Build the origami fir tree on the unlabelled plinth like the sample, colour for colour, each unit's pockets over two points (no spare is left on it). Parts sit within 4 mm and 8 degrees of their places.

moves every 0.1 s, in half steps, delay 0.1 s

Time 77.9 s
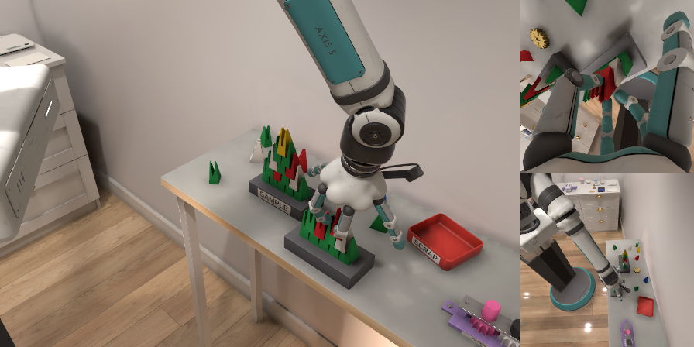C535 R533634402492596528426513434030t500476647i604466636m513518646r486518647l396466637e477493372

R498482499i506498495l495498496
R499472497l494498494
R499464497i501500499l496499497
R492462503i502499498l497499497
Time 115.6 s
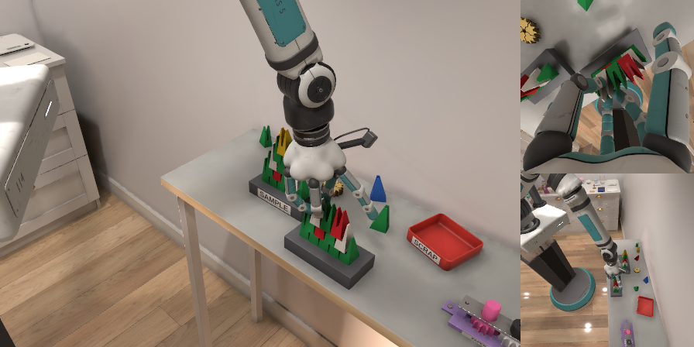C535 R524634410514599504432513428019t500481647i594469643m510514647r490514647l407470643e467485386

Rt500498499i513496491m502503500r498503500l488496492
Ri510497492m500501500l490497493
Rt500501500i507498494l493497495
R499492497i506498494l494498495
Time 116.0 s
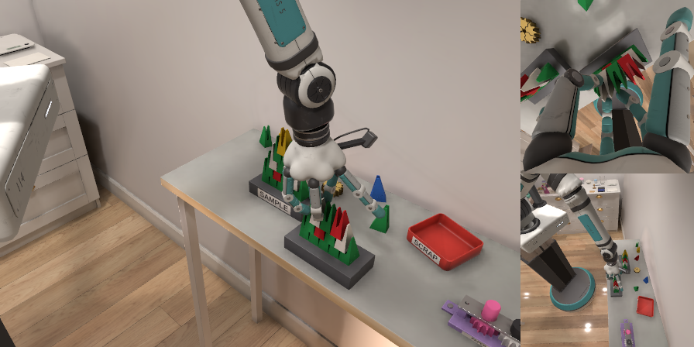C535 R524634411514599504432513427031t500477646i607465635m514519646r486519647l394466635e467485386

R499482497l496498497
R499470497
R499462497i504499496
R504462500500490500500i504499496
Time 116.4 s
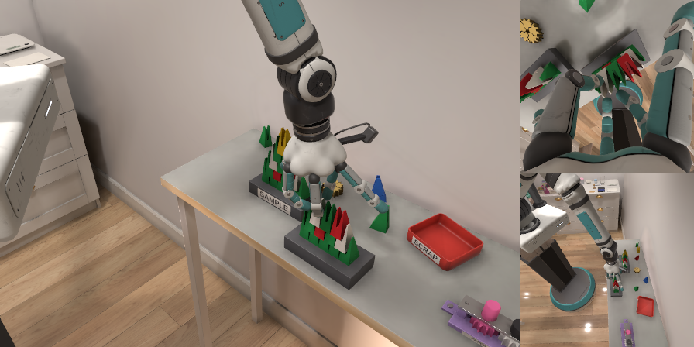C535 R524630410514599504432513427030t500477646i609465633m514519646r486519646l388464630e465482385

R514466501498474499500i504499496
R523470503494456498500
R526470504493440497500
R528468505493430495500
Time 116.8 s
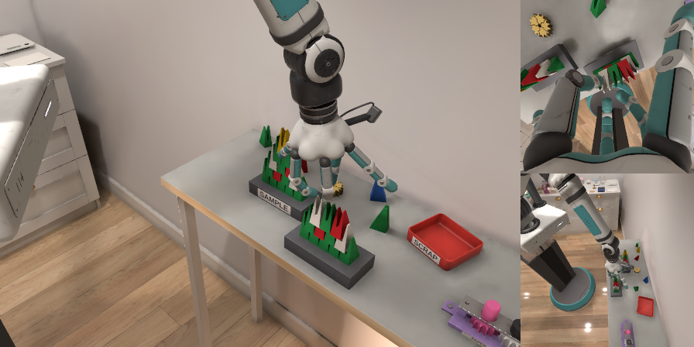C535 R527623411514599505448511415030t500477646i609465633m514519646r486519646l387463629e463479383

R526470504493426495500
R526472504491422494500
R525476503492420493500
R525478503492422493500
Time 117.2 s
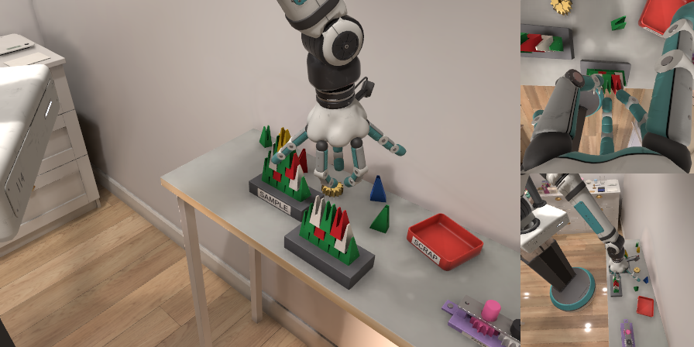C535 R534617413514599507502507400030t500477646i609465633m514519646r486519646l387463629e462478382

R525478503492422493500
R525478503490422492500
R523480503490422492500
R522484504492422493500
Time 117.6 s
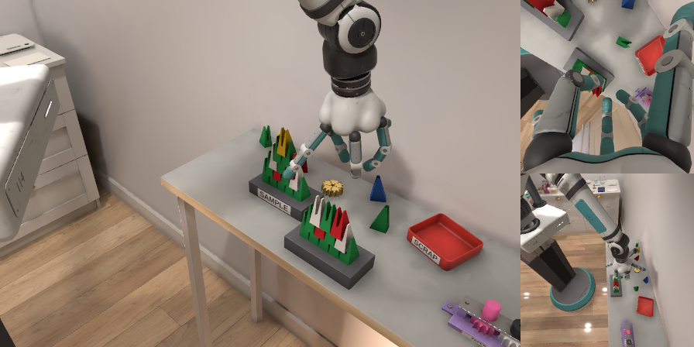C535 R539612414515598509559499419030t500477646i609465633m514519646r486519646l387463629e463479381

R520486504492422493500
R520486504491422490500
R520488504491422490500
R517492505490420492500
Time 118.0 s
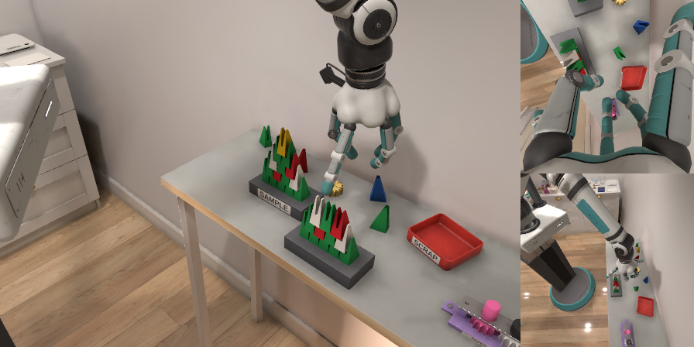C535 R545609416515598511594489467030t500477646i609465633m514519646r486519646l387463629e464480381

R517496505490420492500
R517500505492422493500
R517502507492422493500
R515504506491422494500
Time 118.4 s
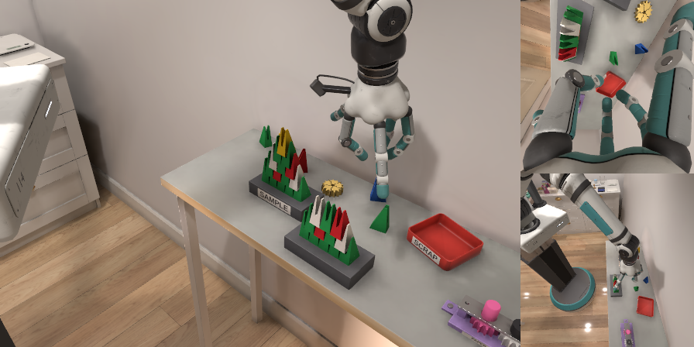C535 R549608417513598513595483527030t500477646i609465633m514519646r486519646l387463629e466482381

R513508505491422494500
R513510505492422493500
R512514507494420493500
R512518507493420495500
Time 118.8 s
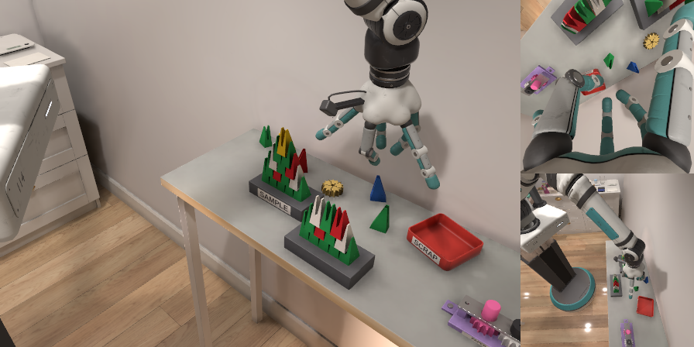C535 R552611419510599514561483577030t500477646i609465633m514519646r486519646l387463629e470487382

R512520507495422496500
R510522508497422497500
R510526508498422495500
R510530508498420495500
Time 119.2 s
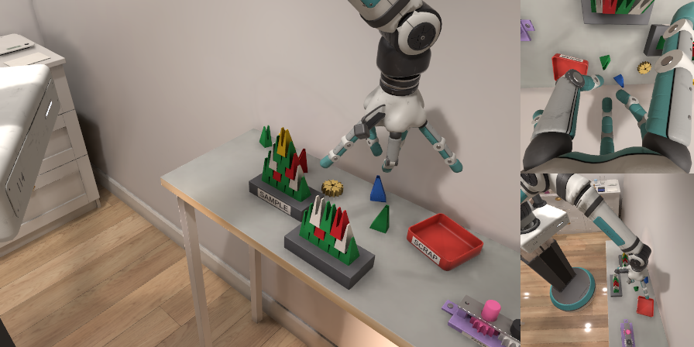C535 R555616422504599514505486599030t500477646i609465633m514519646r486519646l387463629e474494383

R510532508500420496500
R512538509500422496500
R513546512501422496500
R510556513501428496500
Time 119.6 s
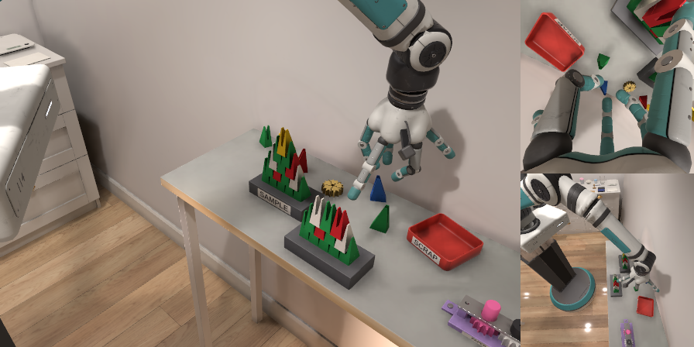C535 R558623424498599514447487584030t500477646i609465633m514519646r486519646l387463629e479504385

R510564513503442497500
R507562509503460497500
R505550504501478498500
R502534501501492498500
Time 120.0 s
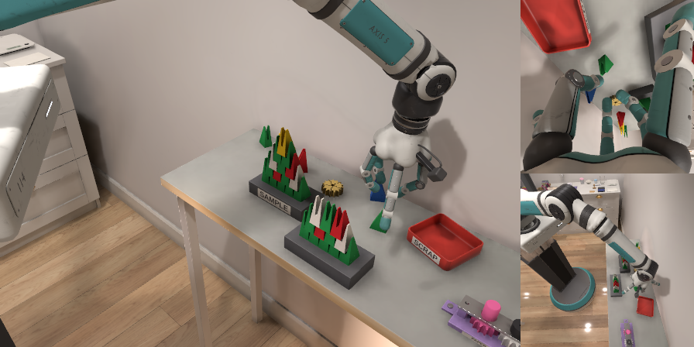C535 R560637427494599513415487552030t500477646i609465633m513519646r486519646l387463629e484520388

R500522500
R498514499
R498510499
R499504497
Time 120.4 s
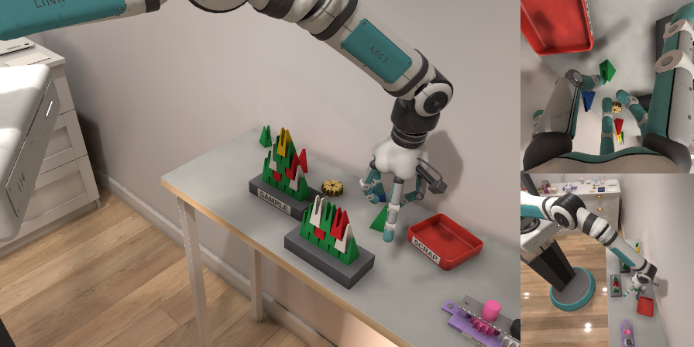C535 R561644428494599513413488549030t500477646i609465633m513519646r486519646l387463629e484526388

hold
hold
hold
hold
R498508499
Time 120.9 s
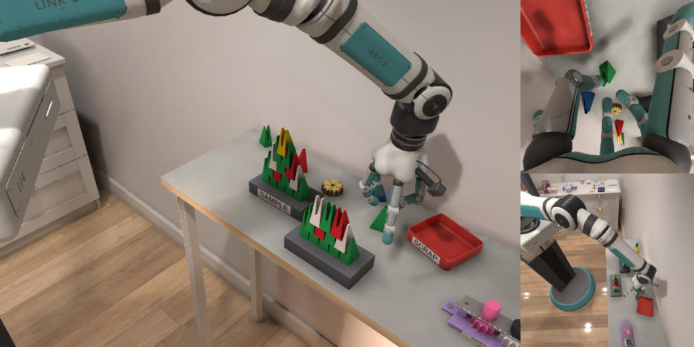C535 R561645428494599513414488549030t500477646i609465633m513519646r486519646l387463629e485527388

R498520499
R498526499
R498526499
R496520499
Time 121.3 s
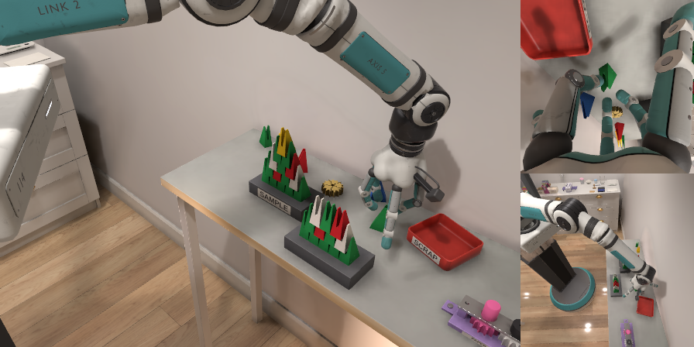C535 R561649428494599513414488549030t500477646i609465633m513519646r486519646l387463629e485530389

R497514497
R499506497
hold
R499500497
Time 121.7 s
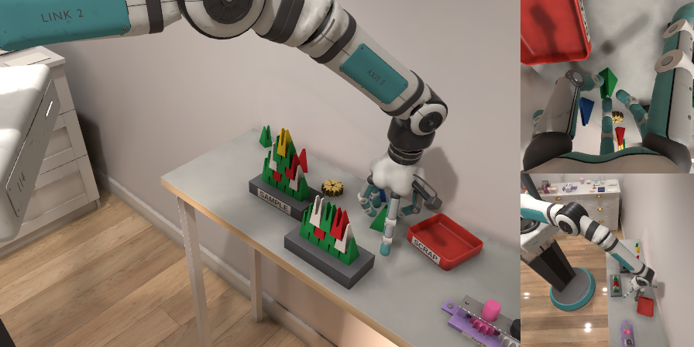C535 R561652428494599513414488549030t500477646i609465633m513519646r486519646l387463629e485533389

hold
hold
hold
R497500497t500503500m498497500r502498500
R497502497t500505500m497496500r503496500
